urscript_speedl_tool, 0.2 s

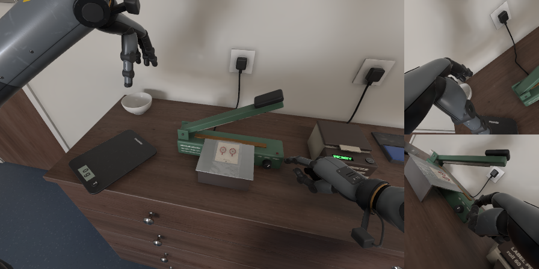R 258 423 291, -16 91 39, -34 -42 84, 0, tips 35 77 94, 30 110 120, 6 40 65, -13 37 59. L -150 200 457, 0 100 0, -22 0 -98, 96, tips 17 13 122, 29 -106 123, 6 -107 125, -18 -107 121. Camera 1325, 0 67 75, 100 0 0

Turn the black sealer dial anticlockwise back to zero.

speedl(in_tool([0.025, 0.035, 0.072, 0.00, 0.00, 0.00]), a=5) # right
rq_move(255) # right
set_thumb([0.000, 0.000, 0.000]) # right
set_index([0.000, 0.000, 0.000]) # right
set_middle([0.000, 0.000, 0.000]) # right
set_ring([0.000, 0.000, 0.000]) # right
speedl(in_tool([0.000, 0.000, 0.000, 0.00, 0.00, 0.00]), a=5) # left
rq_move(0) # left
set_thumb([0.000, 0.000, 0.000]) # left
set_index([0.000, 0.000, 0.000]) # left
set_middle([0.000, 0.000, 0.000]) # left
set_ring([0.000, 0.000, 0.000]) # left
